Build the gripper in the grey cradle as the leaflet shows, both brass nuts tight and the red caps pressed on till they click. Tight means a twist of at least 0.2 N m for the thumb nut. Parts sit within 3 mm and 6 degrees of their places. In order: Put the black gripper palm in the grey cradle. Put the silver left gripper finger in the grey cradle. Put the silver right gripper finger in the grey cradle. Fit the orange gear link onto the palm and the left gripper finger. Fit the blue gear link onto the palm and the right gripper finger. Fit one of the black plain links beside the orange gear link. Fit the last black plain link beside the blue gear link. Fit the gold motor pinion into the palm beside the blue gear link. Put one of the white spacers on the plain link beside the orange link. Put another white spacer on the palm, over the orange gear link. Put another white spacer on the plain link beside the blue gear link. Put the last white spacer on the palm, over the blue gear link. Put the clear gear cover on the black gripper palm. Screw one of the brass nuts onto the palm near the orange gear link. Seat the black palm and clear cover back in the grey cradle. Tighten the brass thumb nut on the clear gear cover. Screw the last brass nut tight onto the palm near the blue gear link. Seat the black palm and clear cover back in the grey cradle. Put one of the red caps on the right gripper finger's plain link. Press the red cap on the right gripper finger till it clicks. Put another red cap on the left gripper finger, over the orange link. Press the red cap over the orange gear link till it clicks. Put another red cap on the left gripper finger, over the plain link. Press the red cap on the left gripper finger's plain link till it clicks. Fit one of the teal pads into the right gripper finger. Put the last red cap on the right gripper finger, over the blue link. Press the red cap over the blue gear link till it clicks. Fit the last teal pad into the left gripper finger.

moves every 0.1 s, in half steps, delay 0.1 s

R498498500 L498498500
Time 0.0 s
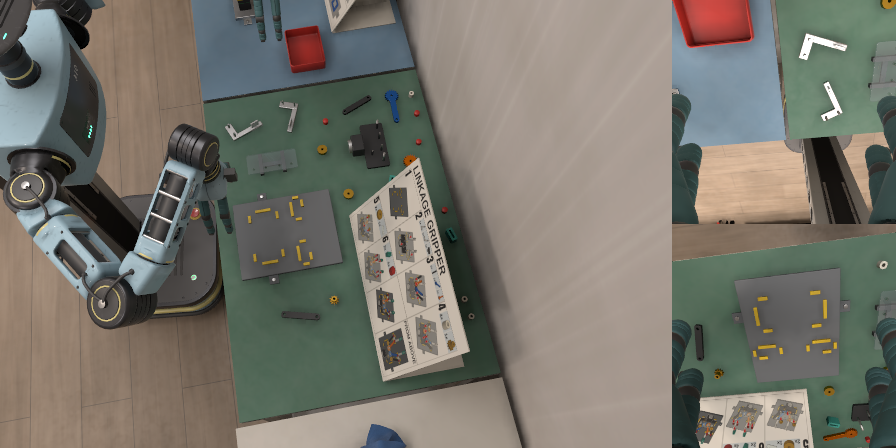C569 R434773374500600500493500600112t519434631i519566631m481566631r481434631e399751315 L457763487500600500507500400112t519566631i519434631m481434631r481566631e397739524

B502497501
B509490503
B518480507
R504504493 L504502493 B526471510
B532463513
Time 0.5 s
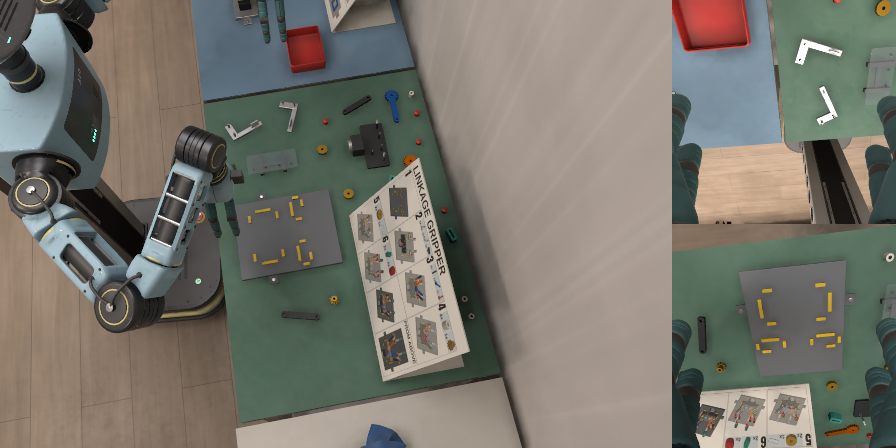C569 R440772371500600499491501600112t519434631i519566631m481566631r481434631e404751312 L461763485500600500509500400112t519566631i519434631m481434631r481566631e400739520

B537458514
B541455516
B542454516
B540455515
B536459514
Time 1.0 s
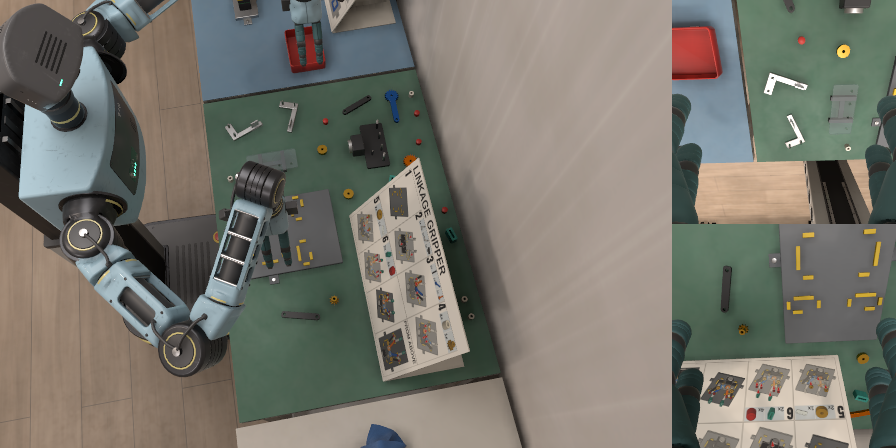C569 R467773355500600500486500599112t519434631i519566631m481566631r481434631e432751295 L481763469500600500514500401112t519566631i519434631m481434631r481566631e417739503

B531465512
B524473510
B516482507
B508491503
hold
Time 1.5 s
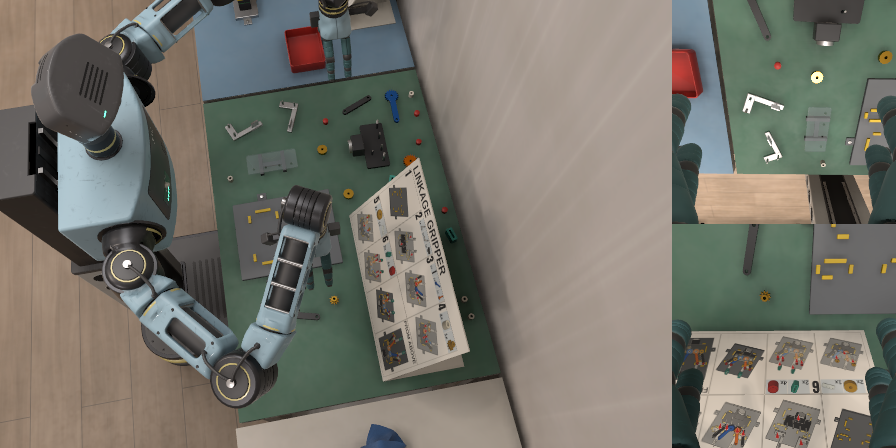C569 R484773345500600500482500598112t519434631i519566631m481566631r481434631e454751283 L494763460500600500518500402112t519566631i519434631m481434631r481566631e429739491

hold
hold
hold
hold
hold
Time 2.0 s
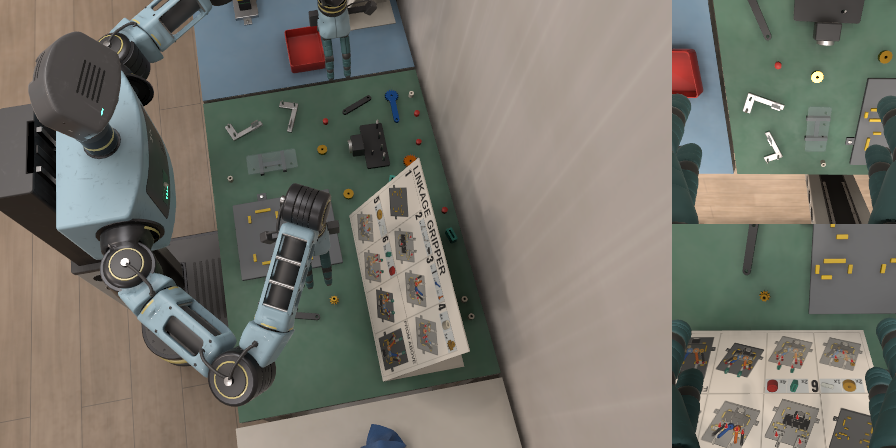C569 R483773346500600500482500598112t519434631i519566631m481566631r481434631e455751283 L494763461500600500518500402112t519566631i519434631m481434631r481566631e430739490

hold
hold
L498504499500496500500t500490500i500510500m500510500r500490500
L501510496500490500500t500488500i500512500m500512500r500488500e501494498
L504522493500480500500t500489500i500511500m500511500r500489500e496492501
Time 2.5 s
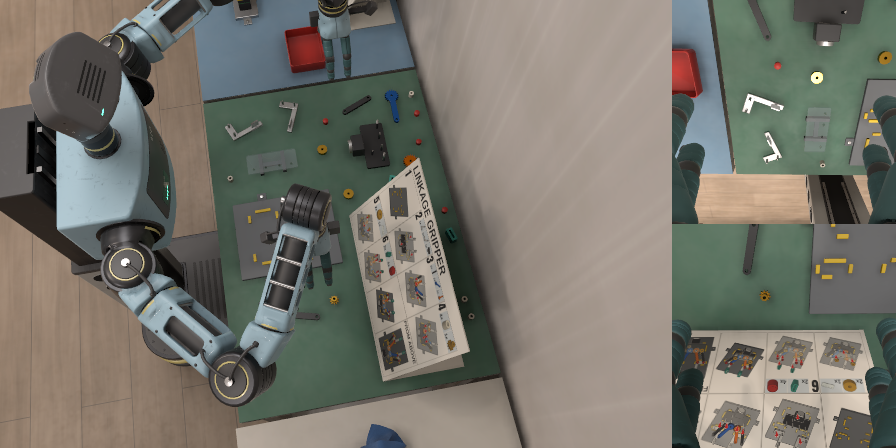C569 R483773346500600500482500598112t519434631i519566631m481566631r481434631e455751283 L494763460500600500519500402106t519561632i519438632m481438632r481562632e430739490

L506532490500470500500t500489500i500511500m500511500r500489500e496490501
L507548486500456500500t500489500i500511500m500511500r500489500e498496500
L510560481500446500500t500489500i500511500m500511500r500489500
L513572478500440498500t500489500i500511500m500511500r500489500
L516582473500438498500t500489500i500511500m500511500r500489500
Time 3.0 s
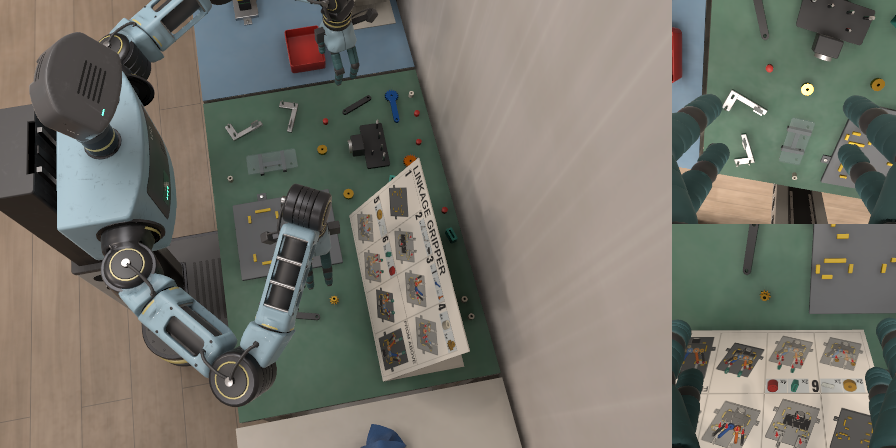C569 R483773345500600500482500598112t519434631i519566631m481566631r481434631e455751283 L496771458499600500540500408075t519545631i519454631m481454631r481547631e430738490

L518590473500436498500t500489500i500511500m500511500r500489500
L518592471500436498500t500495500i500511500m500511500r500489500
L518592471500436500500t500495500i500505500m500505500r500495500
L518592471500436500500i500505500m500505500r500495500
L518592471500436498500t500493498i500508498m500508498r500492498
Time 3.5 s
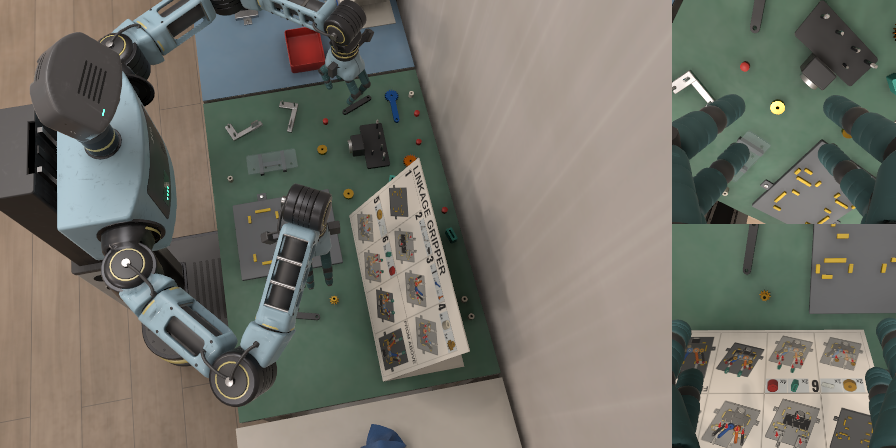C569 R484773346500600500482500598112t519434631i519566631m481566631r481434631e455751283 L500790452500600500578500437047t519531631i519468632m481468632r481532632e433745489

L518592471500436498500t500499499i500502499m500502499r500498499
L518592471500436498500i500501500m500501500r500499500
L518590473500436498500t500502501
L516586473501436498500
L515578476501438498500
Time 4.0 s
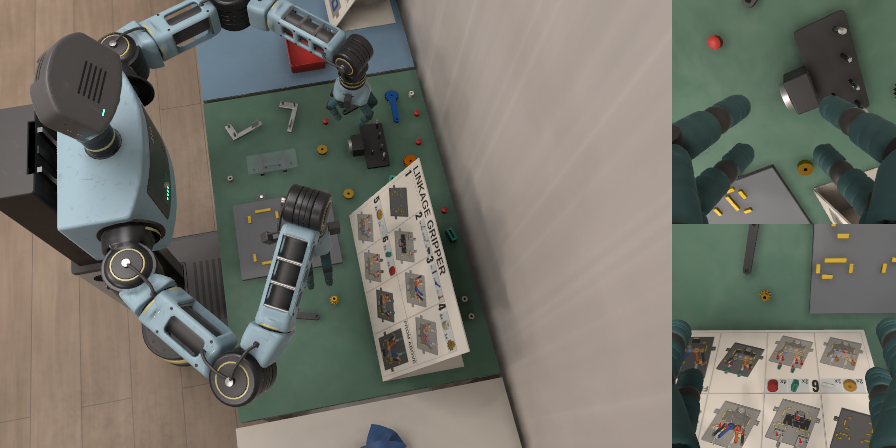C569 R484773345500600500482500598112t519434631i519566631m481566631r481434631e455751283 L504808447499600500597501477042t519529631i519471631m481471631r481529631e436752484

L513566478500444500500
L510554483500452500500
L507540488500464498500
L502526493500474498500
L501514496
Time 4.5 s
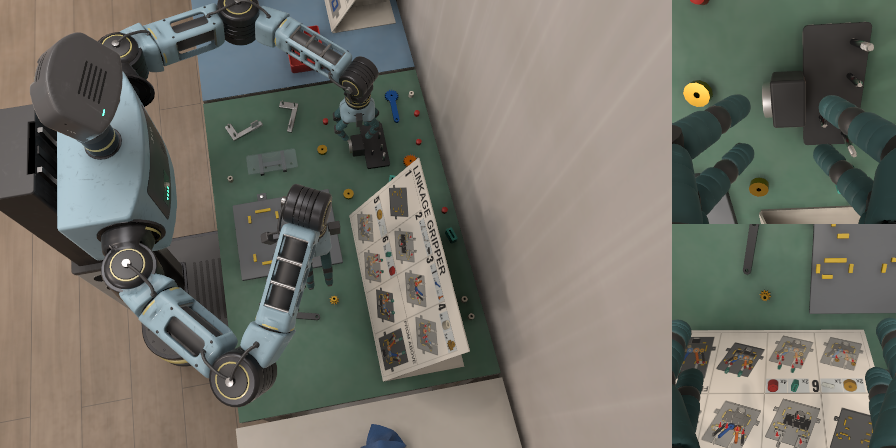C569 R484773345500600500482500598112t519434631i519566631m481566631r481434631e455751283 L507820443499600500600501509042t519529631i519471631m481471631r481529631e439758479

hold
hold
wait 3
L496498501
L494498501
hold
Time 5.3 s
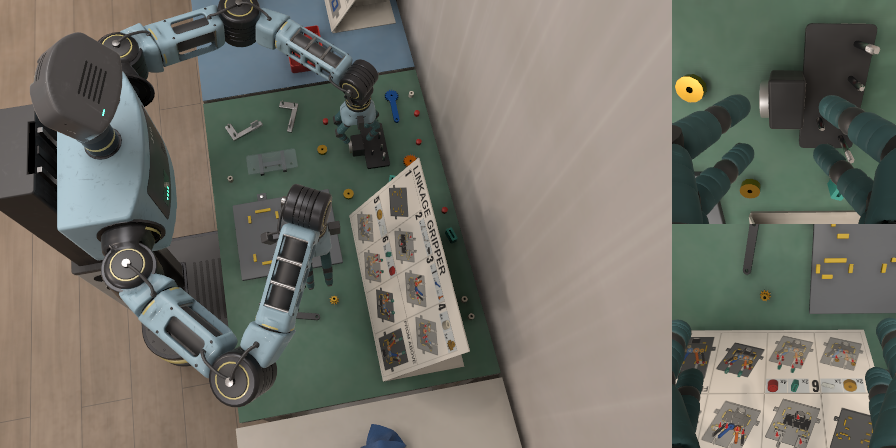C569 R484773345500600500482500598112t519434631i519566631m481566631r481434631e455751283 L507822442500600500599500515042t519529631i519471631m481471631r481529631e440759478

hold
L496498501
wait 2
L500508500
L502518500
L503532497
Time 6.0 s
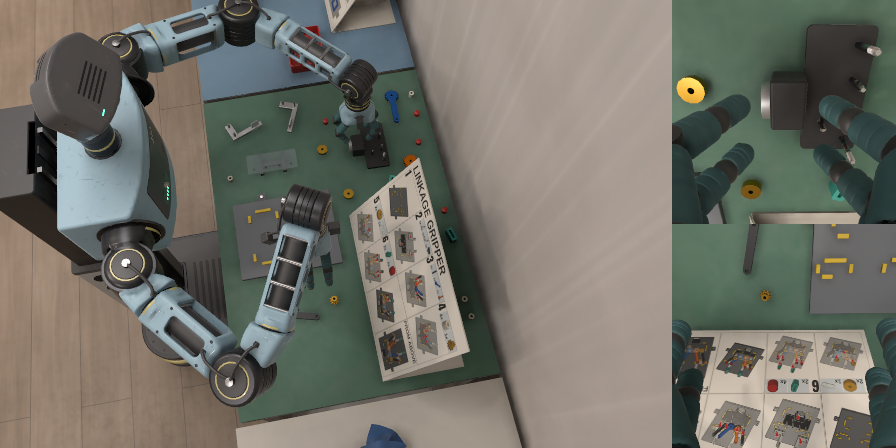C569 R484773345500600500482500598112t519434631i519566631m481566631r481434631e455751283 L507822443500600500599500515042t519529631i519471631m481471631r481529631e439759479

L503542497
L501544498
L500540498
L498534500
L498528500
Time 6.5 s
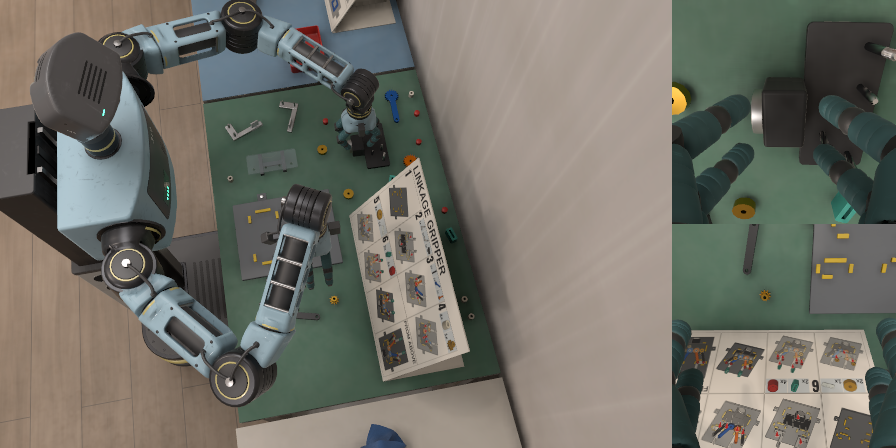C569 R484773345500600500482500598112t519434631i519566631m481566631r481434631e455751283 L508829442500600500599500515042t519529631i519471631m481471631r481529631e440762476

L499520502
L498514500
hold
hold
hold
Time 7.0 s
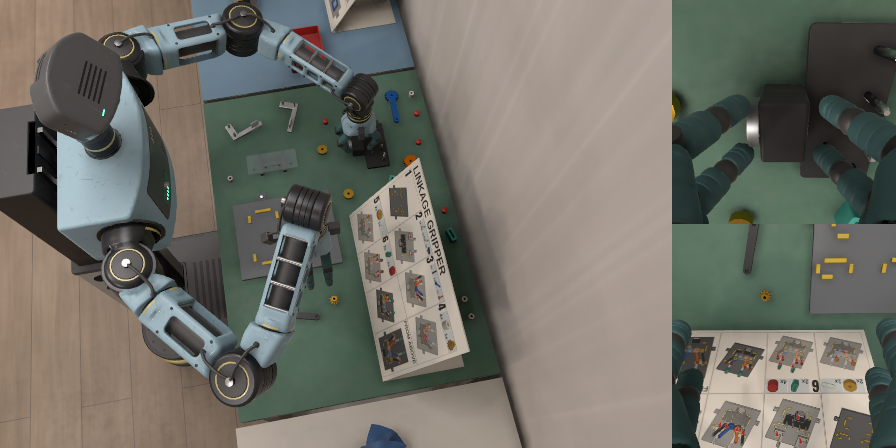C569 R484773345500600500482500598112t519434631i519566631m481566631r481434631e455751283 L508833442500600500599500515042t519529631i519471631m481471631r481529631e440764476

hold
Lt500490500i500505500r500495500
Li500501500
Lt500494500r500495500
Lt500499500r500495500
Lr500495500
Lt500490496i500515496m500514496r500487496
Lt500481492i500528490m500528490r500475489
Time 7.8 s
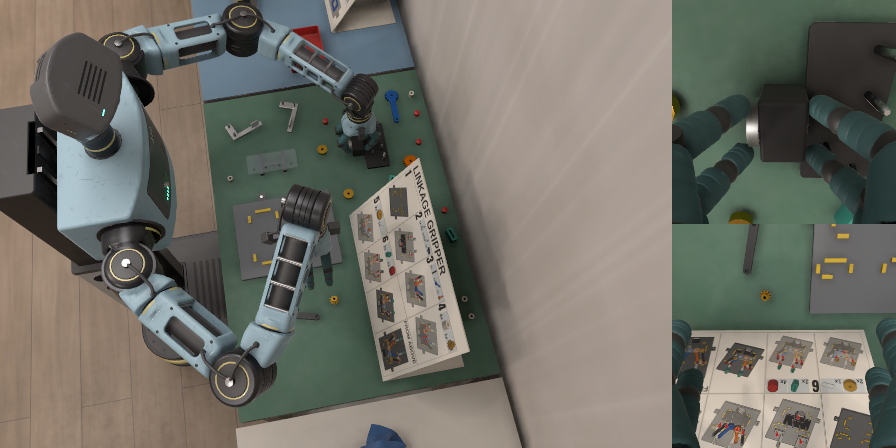C569 R484773345500600500482500598112t519434631i519566631m481566631r481434631e455751283 L508834442500600500599500515035t519523632i519471631m481471631r481522631e440764475

Lt500474489i500537483m500537484r500466482
Lt500477490i500534484m500533485
hold
Lt500479491r500470484
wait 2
L496488501
L496474501
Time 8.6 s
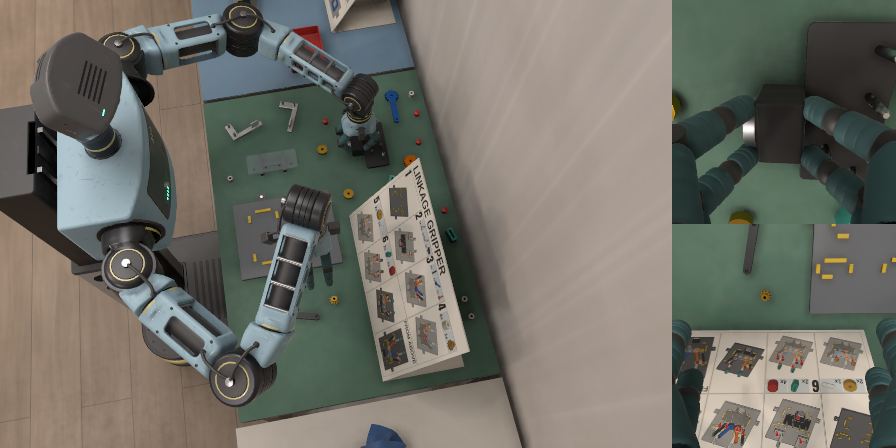C569 R484773345500600500482500598112t519434631i519566631m481566631r481434631e455751283 L508834442500600500599500515026t519518630i519476630m481476630r481518630e440764475

L498446500
L498426500
L493422498
L485434491
L471456474
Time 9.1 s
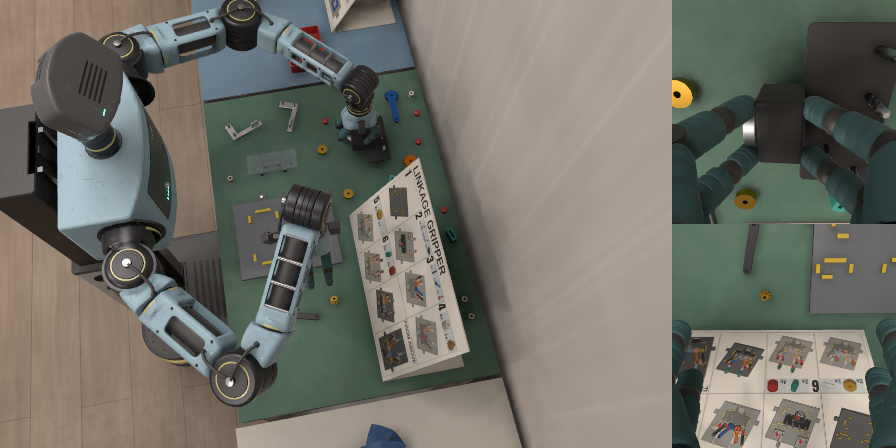C569 R484773345500600500482500598112t519434631i519566631m481566631r481434631e455751283 L508826442500600500599500515026t519518630i519476630m481476630r481518630e440760477

L450476455
L423488428
L399494405e493496512
L381496391500498500500
L371496383
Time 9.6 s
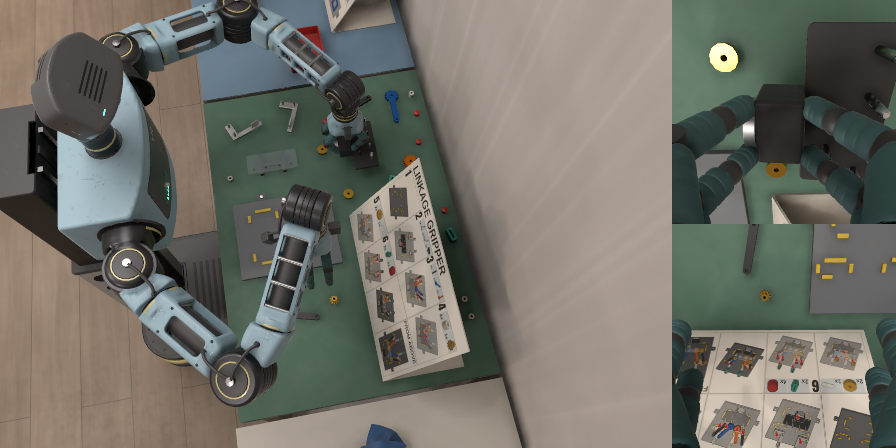C569 R484773346500600500482500598112t519434631i519566631m481566631r481434631e455751283 L500819434500600500599500515026t519518630i519476630m481476630r481518630e438758481

L365498378500498502500
L365498378
L367498376
L365498377
L365498377498498500500
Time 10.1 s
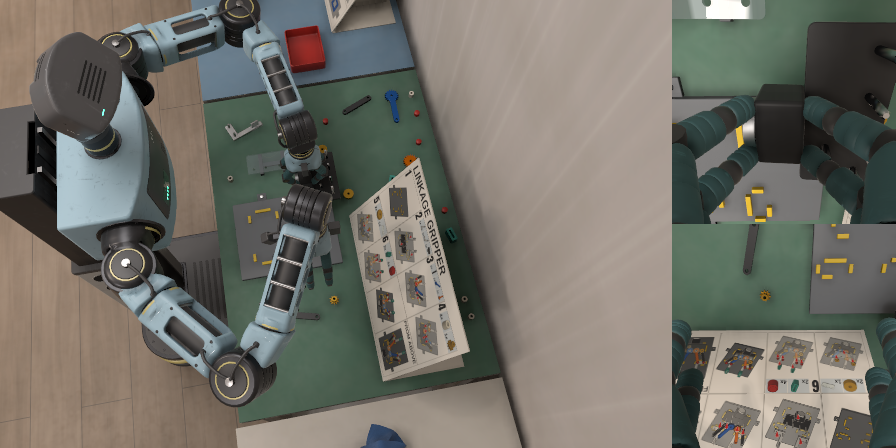C569 R484773345500600500482500598112t519434631i519566631m481566631r481434631e455751283 L473819408501600501599499517026t519518630i519475630m481475630r481518630e440759477

L365498378
L373498383
L381498393
L402500413
L425504436
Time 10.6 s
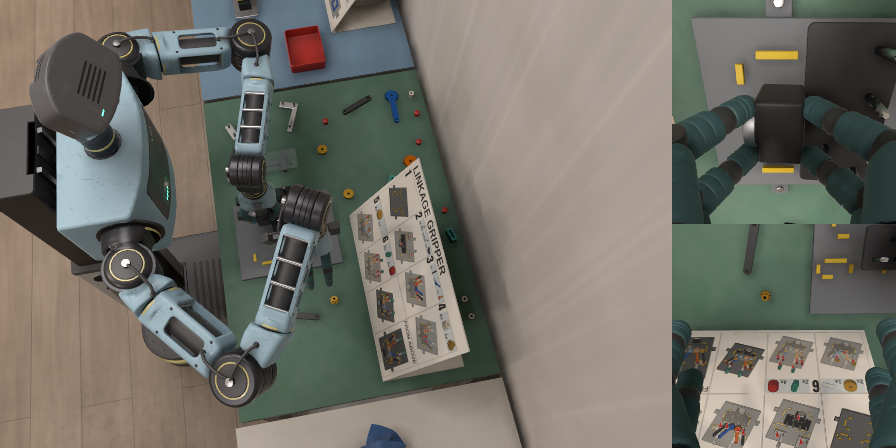C569 R484773345500600500482500598112t519434631i519566631m481566631r481434631e455751283 L448819385501600501598499518026t519518630i519475630m481475630r481518630e447762460

L453520460
L474536479
L488544493
L494540499500498500500
L496526501
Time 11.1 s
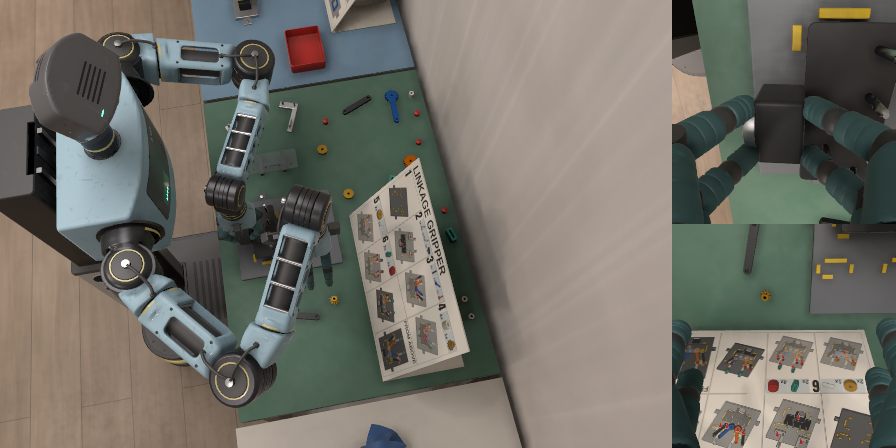C569 R484773345500600500482500598112t519434631i519566631m481566631r481434631e455751283 L438824376500600501598500517026t519518630i519475630m481475630r481518630e447766451

hold
hold
Li500535483m500534484
hold
hold
L501500504497500505500
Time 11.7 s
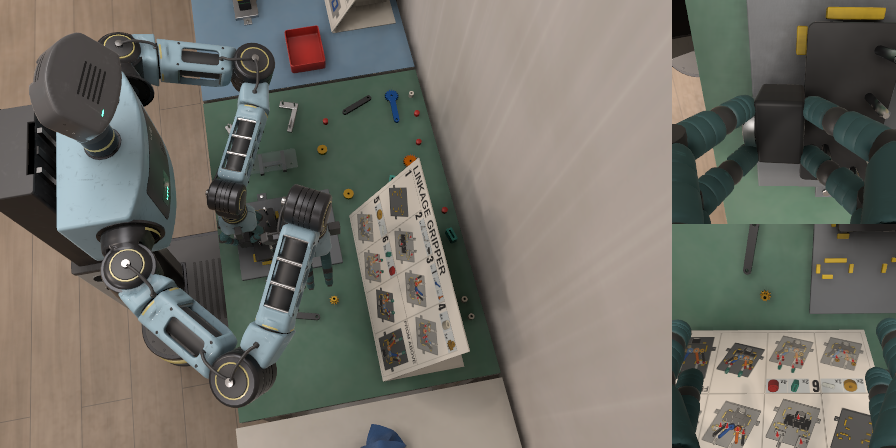C569 R484773345500600500482500598112t519434631i519566631m481566631r481434631e455751283 L438828376500600501598500518026t519518630i519475630m481475630r481518630e447768451

L505504505497500511500
L505506505
L503506503
L500506502
L498504500
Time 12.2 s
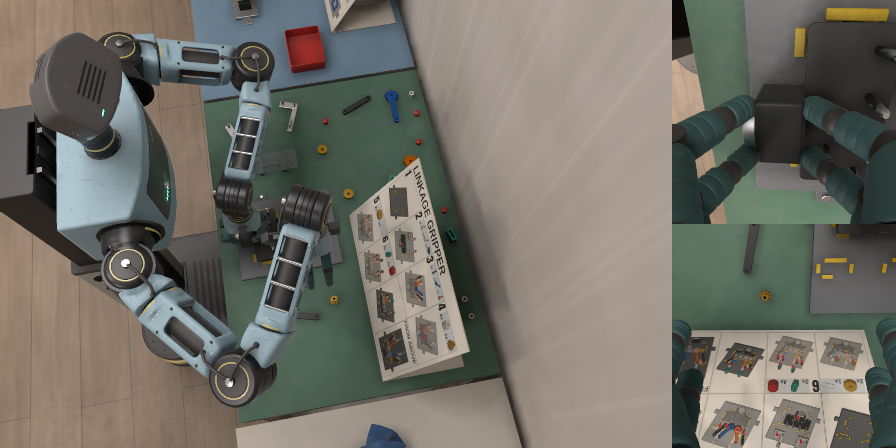C569 R484773345500600500482500598112t519434631i519566631m481566631r481434631e455751283 L439829376495600499598505518026t519518630i519475630m481475630r481518630e447769452

L496504501
L496504501
L497506503
L499504502
hold
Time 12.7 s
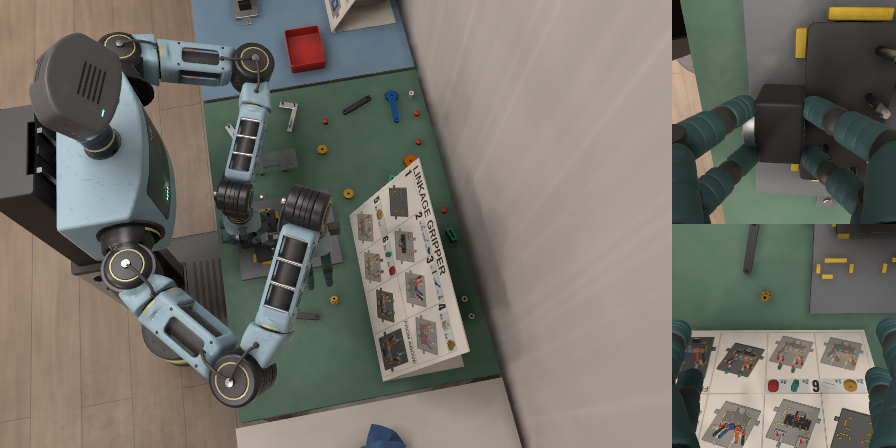C569 R484773345500600500482500598112t519434631i519566631m481566631r481434631e455751283 L439831376495600499598505518026t519518630i519475630m481475630r481518630e446769452

L498500500
Lt500480492
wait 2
Lt500490497i500519494m500518494r500484494
Lt500499500i500499500m500499500r500499500
Lt500502500i500498500m500498500r500502500
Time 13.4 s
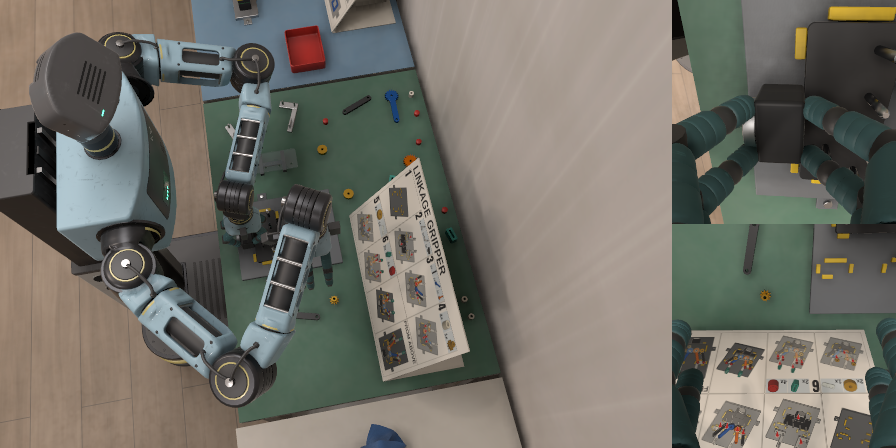C569 R484773345500600500482500598112t519434631i519566631m481566631r481434631e455751283 L439831376495600499598505518027t519518630i519475630m481475630r481519630e446770452

Lt500504500i500496500m500496500r500504500
Li500496500m500496500
Li500497500m500497500
Lt500501500m500501500
L499500502t500503500i500501500r500503500
Lt500504500r500504500
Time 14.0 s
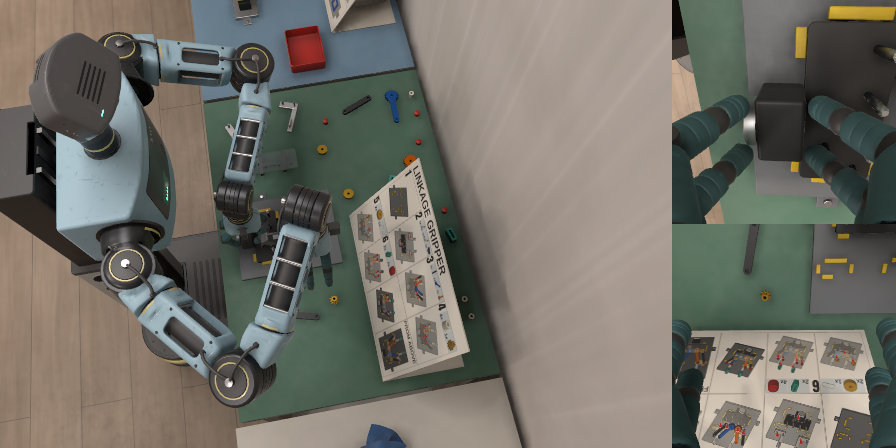C569 R484773345500600500482500598112t519434631i519566631m481566631r481434631e455751283 L439831376495600499598505518036t519523630i519471631m481471630r481523630e446769452

Lt500504501m500500501r500504501
L497494503
L496482501
L498472507500504500500r500501500
L499466513500508500500
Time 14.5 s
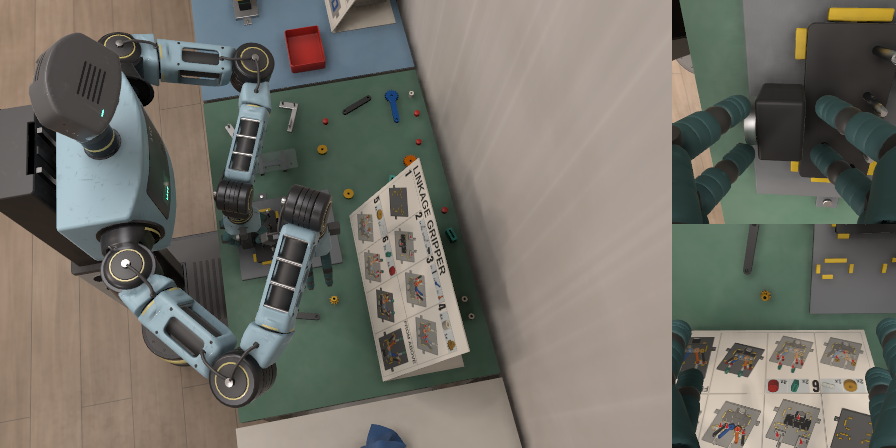C569 R484773345500600500482500598112t519434631i519566631m481566631r481434631e455751283 L439831376495600499598505518039t519527631i519472631m481472631r481527631e446769453

L499470537500518500500r500501500
L500480568500532500500t500501500
L501488607500546498500
L502494642501556498500
L502496666501564498500
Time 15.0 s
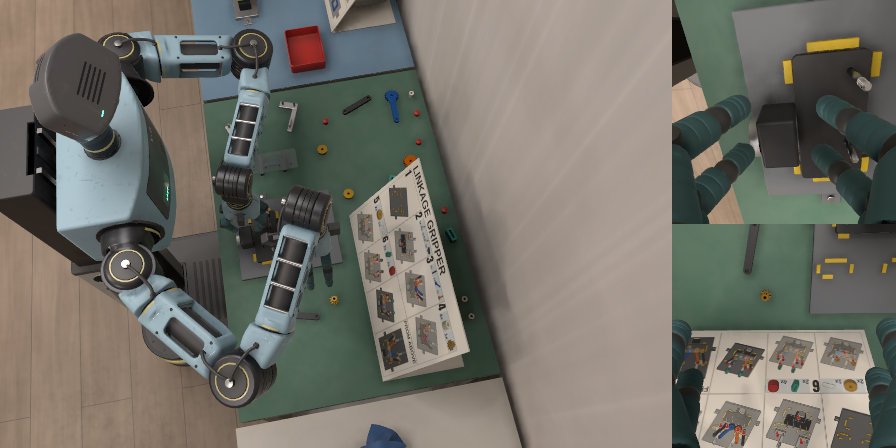C569 R484773345500600500482500598112t519434631i519566631m481566631r481434631e455751283 L439825385495600500600505503040t519528631i519472631m481472631r481528631e446766461

L500498679501566498500
L500498685501568498500e387456661
L500498685500568498500e360456654
L500498687500568498500e338458636
L500498687500568498500e318466616
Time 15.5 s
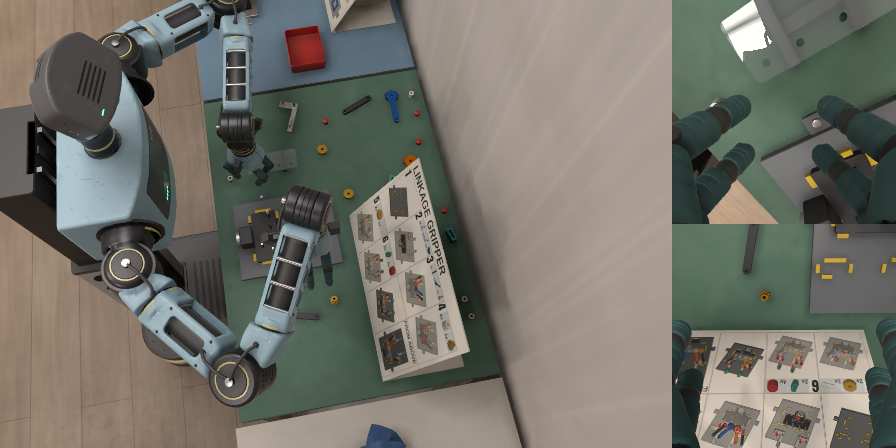C569 R484773345500600500482500598112t519434631i519566631m481566631r481434631e455751283 L440825416498600501593502464040t519528631i519472631m481472631r481528631e428758493

L499498679500568498500e319474585
L499498665501566498500e330480562
L498498636501558498500e364486535
L498498601501546498500
L500500566502530500500
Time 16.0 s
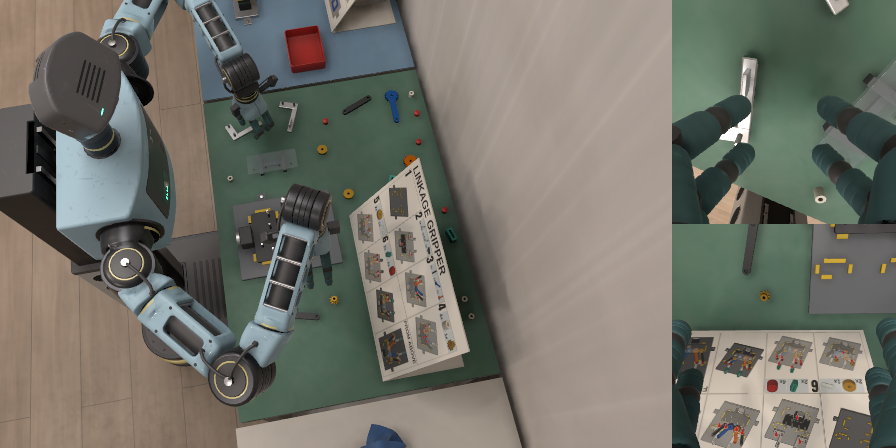C569 R483773346500600500482500598112t519434631i519566631m481566631r481434631e455751283 L441824453500600500565500424040t519528631i519472631m481472631r481528631e394753511

hold
L499500515
hold
hold
hold
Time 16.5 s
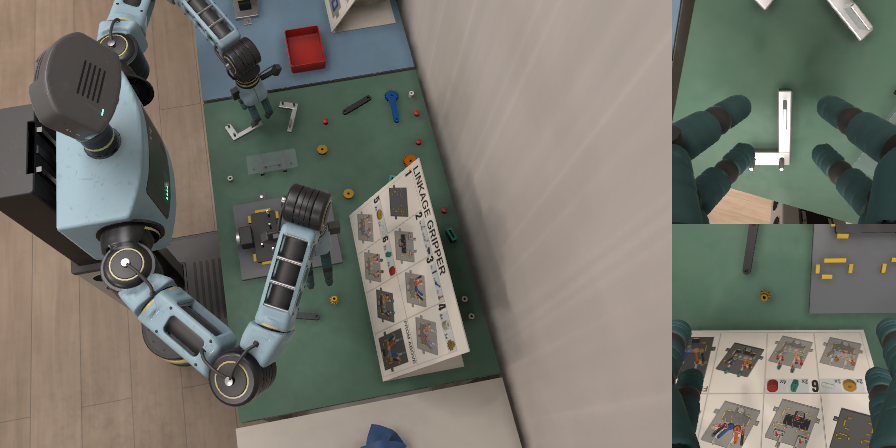C569 R484773346500600500482500598112t519434631i519566631m481566631r481434631e455751283 L441825461500600500555500416040t519528631i519472631m481472631r481528631e386752512

hold
hold
hold
L500500498
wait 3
L498502499t500488500i500511501m500512500r500488500
L498504499
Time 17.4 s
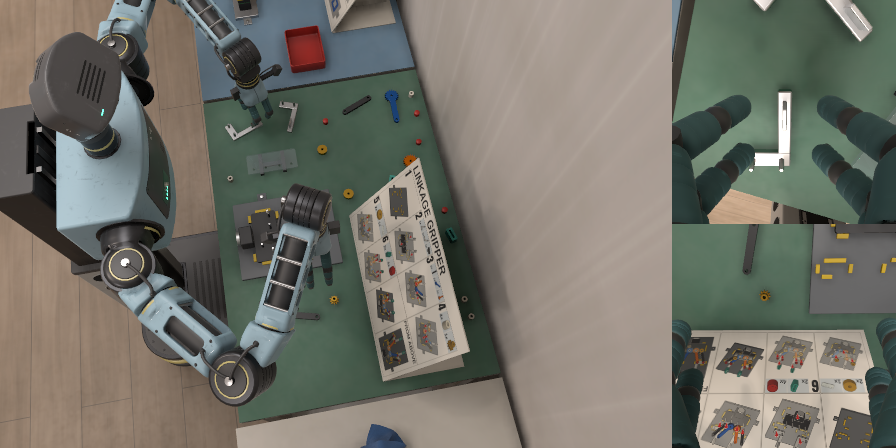C569 R484773346500600500482500598112t519434631i519566631m481566631r481434631e455751283 L441825461500600500555500416040t519528631i519472631m481472631r481528631e387752512

L498508499t500492500i500511500m500511500
L500508500t500494498i500510497m500511497r500490497
L500510500t500498500i500503500m500502500r500498500
L500512500t500493498i500510497m500510497r500491497
L498522500t500501501i500498501m500499501r500502501
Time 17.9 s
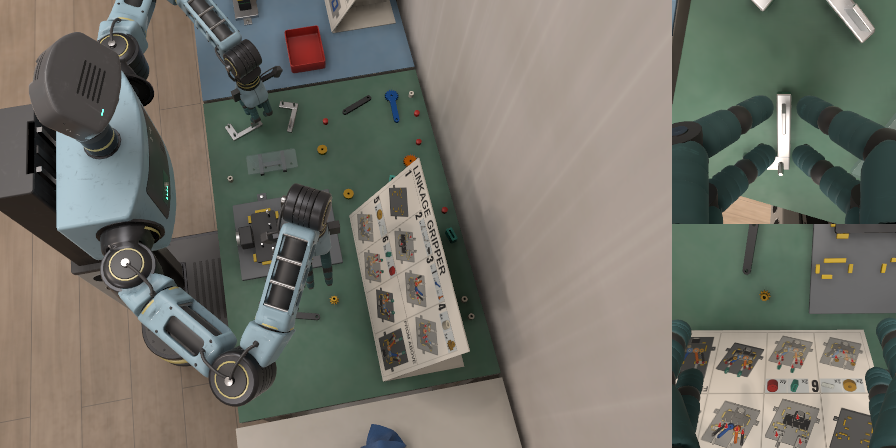C569 R484773346500600500482500598112t519434631i519566631m481566631r481434631e455751283 L441826461500600500555500416013t519515631i519486630m481486630r481514630e387753512

L498534499t500501501i500498501m500497501
L498540499
L498538499
L498532500m500499500
L498526500
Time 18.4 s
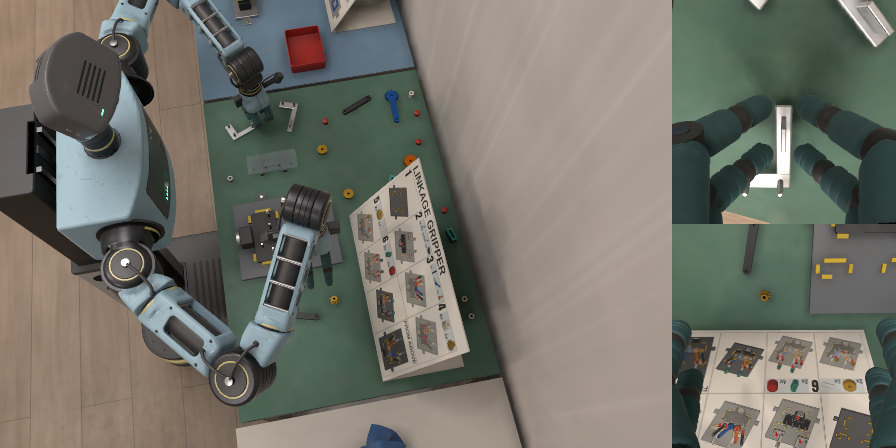C569 R484773346500600500482500598112t519434631i519566631m481566631r481434631e455751283 L441833461500600500555501416014t519515631i519485631m481485631r481515631e389754512

L498518499
L498512499
hold
hold
hold
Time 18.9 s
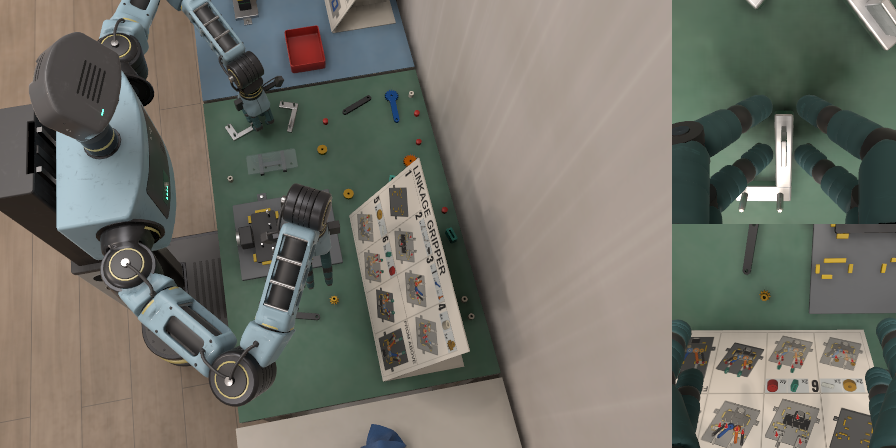C569 R484773346500600500482500598112t519434631i519566631m481566631r481434631e455751283 L441836461500600500555500416014t519515631i519485631m481485631r481515631e390755511

hold
L500500500t500494500i500505500m500505500r500496500
hold
L500500500498500500500t500494500i500505500r500496500
Lt500494499i500505500m500505500r500496500
Lt500494500i500505500m500505500r500496500
Lt500496500i500505500m500505500r500496500
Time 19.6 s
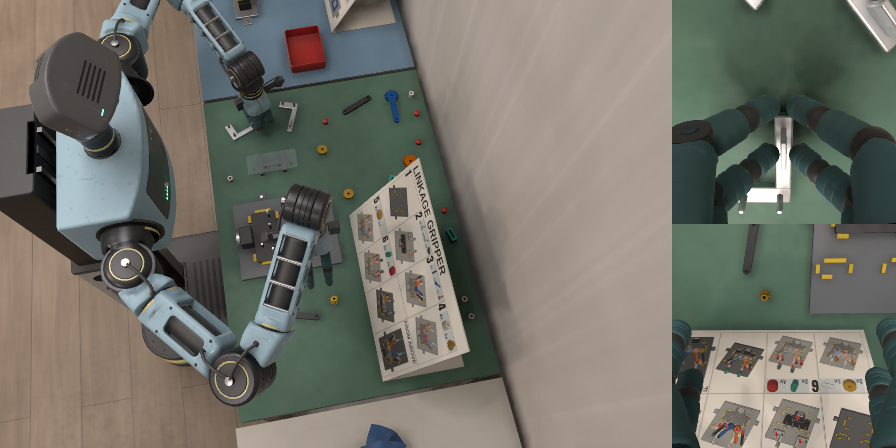C569 R484773346500600500482500598112t519434631i519566631m481566631r481434631e455751283 L441837461500600500555500416002t519508631i519490631m481490631r481511631e390755511

Li500504500m500501500r500496500
Lt500495497i500509496m500508496r500492497
Lt500487492i500520488m500520488r500481489
Lt500480487i500531478m500531479r500470480
Lt500478486i500532476m500532477r500468478
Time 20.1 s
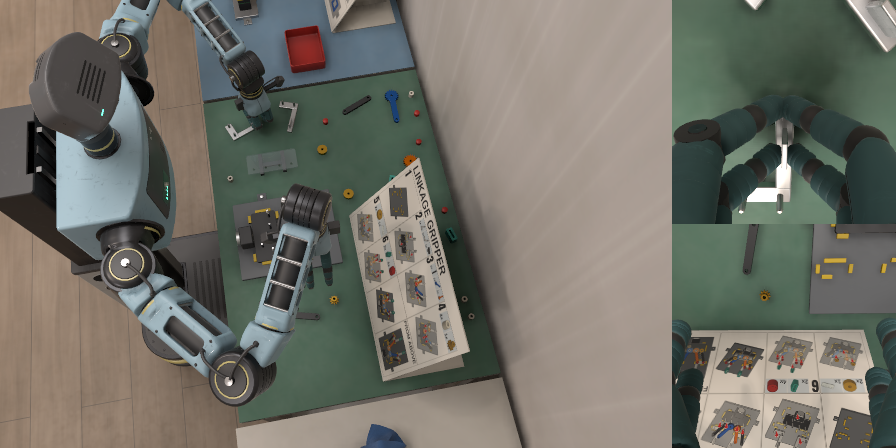C569 R484773346500600500482500598112t519434631i519566631m481566631r481434631e455751283 L441837461500600500555500416000t519504630i519494631m481493630r481508630e390755511

Lr500469478
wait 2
L498488499
L498474499
L498450500
L500432500
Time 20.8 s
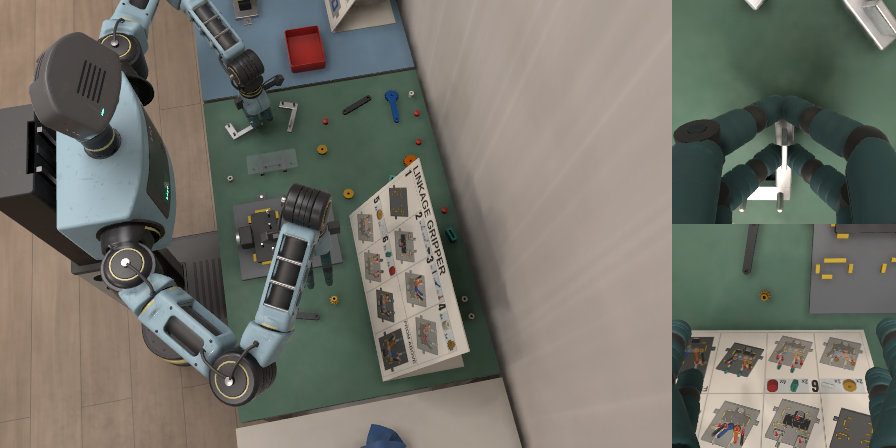C569 R484773346500600500482500598112t519434631i519566631m481566631r481434631e455751283 L441834461500600500555500416000t519504630i519494631m481494630r481507630e389755512

L501428496
L505440488500502500500
L519460469500506500500
L537478448500512500500
L558490418500516500500e623494472
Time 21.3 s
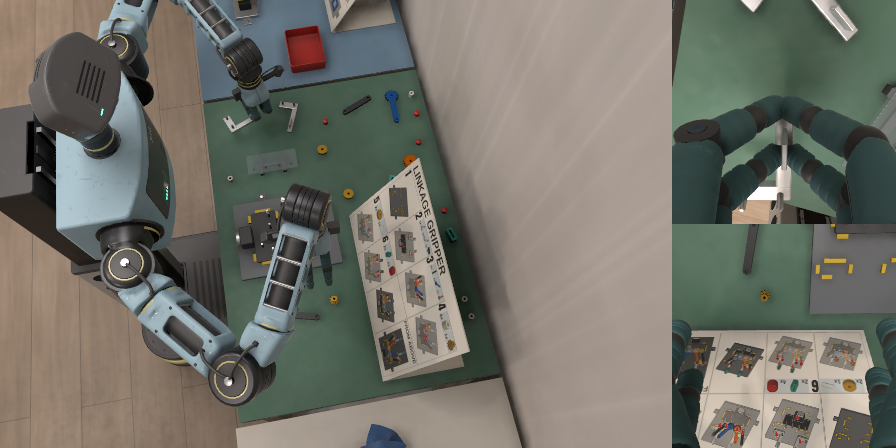C569 R483773346500600500482500598112t519434631i519566631m481566631r481434631e455751283 L443823459500600500553500415000t519504630i519494631m481494630r481507630e388752512

L576496391500520500500e653496452
L588498371500522500500e668498430
L595498359500522500500e667498410
L598498355500524498500
L600498352498524499500
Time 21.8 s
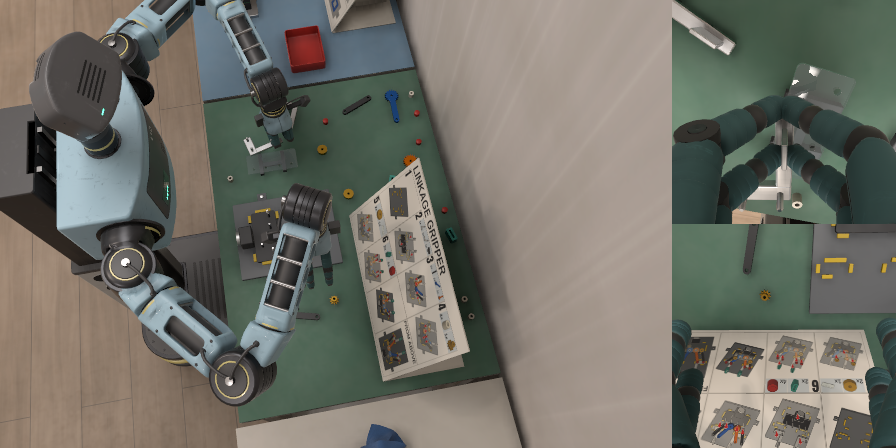C569 R484773346500600500482500598112t519434631i519566631m481566631r481434631e455751283 L459823437499600500541501409000t519504630i519494631m481494630r481507630e417752502

L598498353497524497500
L598498353497522497500
L593498360497522497500
L586498372497522497500
L567500397497520497500
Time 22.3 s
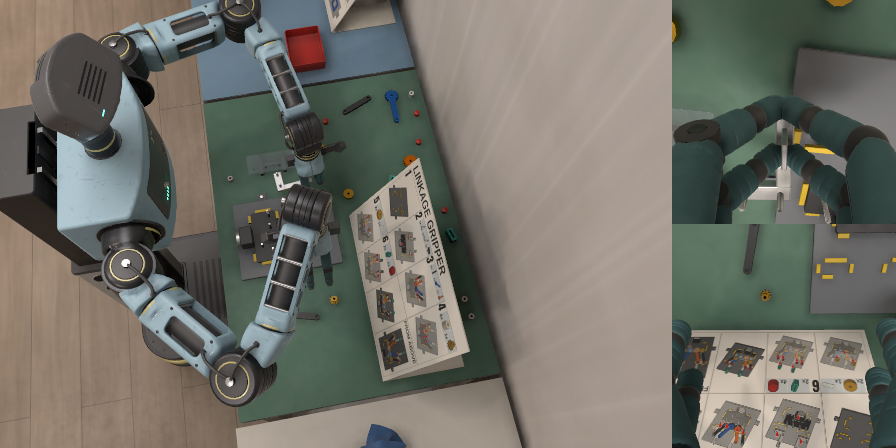C569 R484773345500600500482500598112t519434631i519566631m481566631r481434631e455751283 L479822409499600500526501403000t519504630i519494631m481494630r481507630e441754477

L549506424499514496500
L530522454499510496500
L515540478
L506546492
L500542500
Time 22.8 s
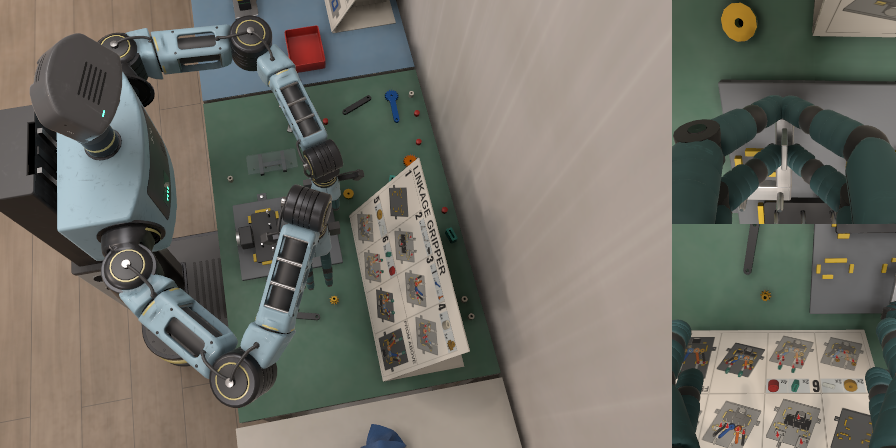C569 R484773345500600500482500598112t519434631i519566631m481566631r481434631e455751283 L488826396500600500518500402000t519504630i519494631m481494630r481507630e448756460

L499528502
hold
hold
hold
hold
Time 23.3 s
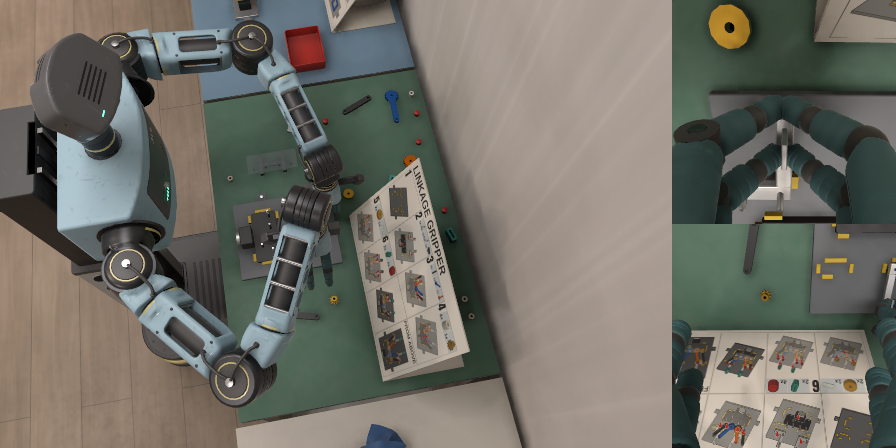C569 R484773345500600500482500598112t519434631i519566631m481566631r481434631e455751283 L488831396500600500518500402000t519504630i519494631m481494630r481507630e447759459

hold
hold
hold
L497498503
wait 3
L499502502499498506500
L499508502498498511500
L499510502498498511500
L500510502
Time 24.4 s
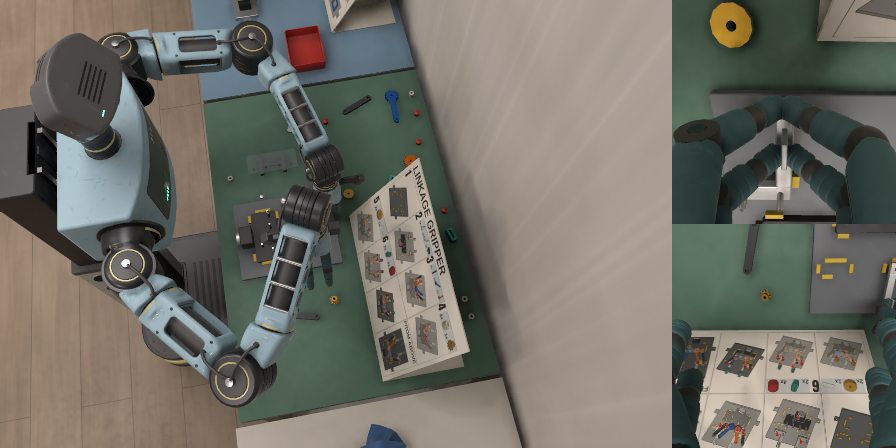C569 R484773345500600500482500598112t519434631i519566631m481566631r481434631e455751283 L488831396498600500518500402000t519504630i519494631m481494630r481507630e447760459

L499508502
L499508502
L499508502
L499508502
hold
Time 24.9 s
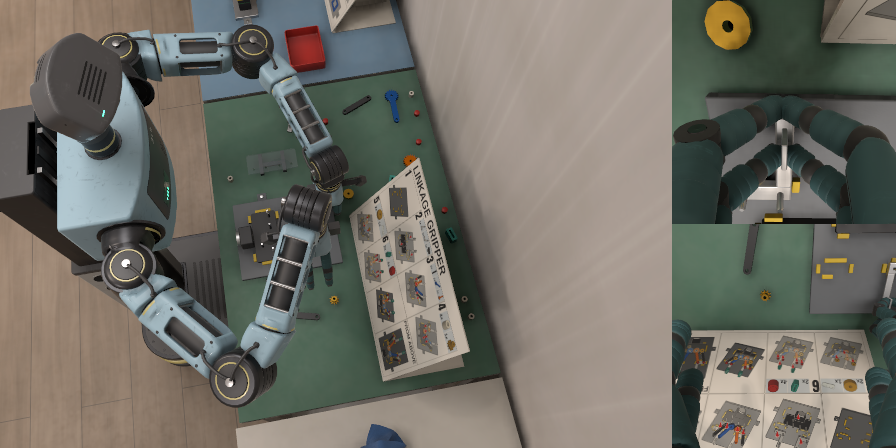C569 R484773345500600500482500598112t519434631i519566631m481566631r481434631e455751283 L488833396495600499519500402000t519504630i519494631m481494630r481507630e447761458

hold
L496500501
L496500501
hold
hold
hold
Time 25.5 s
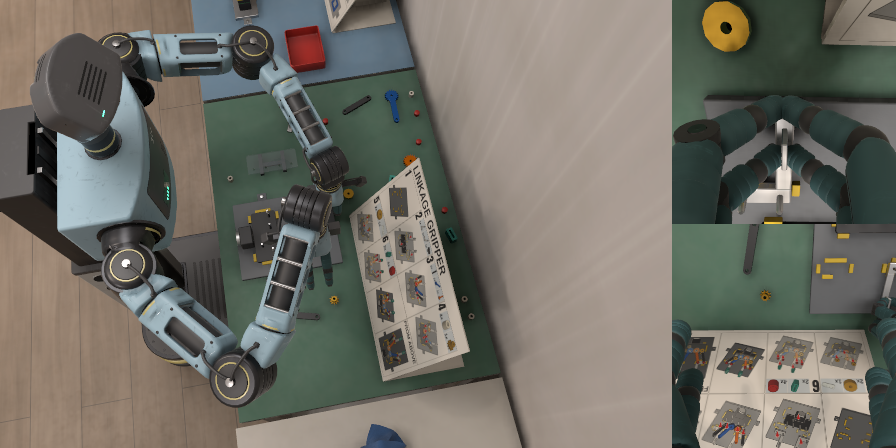C569 R484773345500600500482500598112t519434631i519566631m481566631r481434631e455751283 L488834396495600499519500402000t519504630i519494631m481494630r481507630e447761458

hold
L496496501500500498500
L496492501
L496490501499500496500
L496490501499500496500
